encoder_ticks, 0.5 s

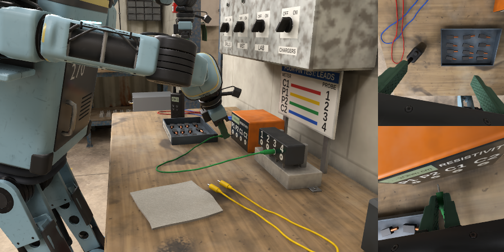R joints 94 -5 -103 75 60 -58 80, 496 152 39, 36 28 -89, 23 -95 -20, 11. L joints 7 129 6 119 124 -70 28, 358 393 280, 0 0 -100, 0 -100 0, 110. Torso joints 489. Base. Camera 405 -868 363, -3 96 -28, 100 3 0
3113,1996,877,2906,2732,1392,2960,11,2123,3520,2119,3401,3460,1256,2363,110,489,0,0,2048

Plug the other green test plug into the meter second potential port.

3117,1983,871,2873,2752,1405,2941,0,2122,3519,2119,3401,3460,1256,2363,110,489,0,0,2048
